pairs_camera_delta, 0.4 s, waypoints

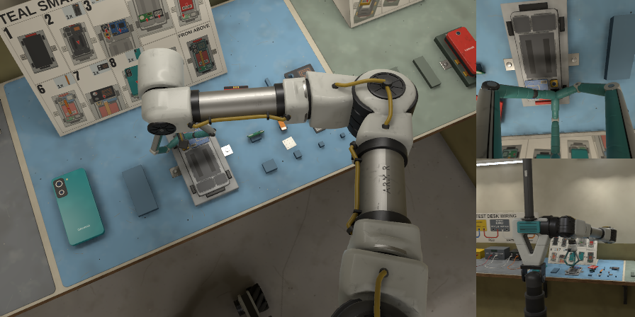R -129 -39 1071, 1 35 94, -98 -17 7, 0, tips 0 -6 167, 5 3 168, -5 2 168. Base. Camera 993, -1 -36 -93

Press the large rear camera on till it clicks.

position x=+1 y=+2 z=+8 rotation rx=+0.2 ry=+0.0 rz=+0.0 grip=+1 thumb thumb_x=+0 thumb_y=+3 thumb_z=-1 index index_x=-4 index_y=-2 index_z=-3 middle middle_x=+4 middle_y=-2 middle_z=-3 | base forward=+0 left=+0 turn_left=+0.0
